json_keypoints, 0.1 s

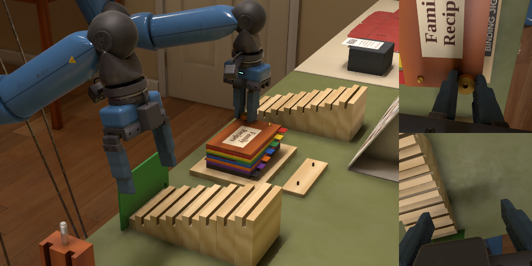R 449 -251 994, 22 -10 -97, -39 -92 0, 94. L 546 190 909, 0 1 -100, -90 44 1, 23. Base. Camera 711 -1056 1476, -19 88 -44, 98 21 -1
{"right": {"points": [421.9, -240.0, 1110.3, 471.3, -199.0, 993.9, 426.4, -303.8, 993.8]}, "left": {"points": [546.9, 189.5, 1029.1, 527.0, 199.8, 909.3, 565.9, 181.0, 909.0]}, "base": [0.0, 0.0, 0.000]}

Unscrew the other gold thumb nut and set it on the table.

{"right": {"points": [422.5, -239.9, 1110.1, 471.7, -198.9, 993.7, 426.9, -303.7, 993.7]}, "left": {"points": [547.4, 189.7, 1028.8, 529.9, 189.4, 908.7, 565.3, 191.4, 908.8]}, "base": [0.1, 0.0, 0.001]}
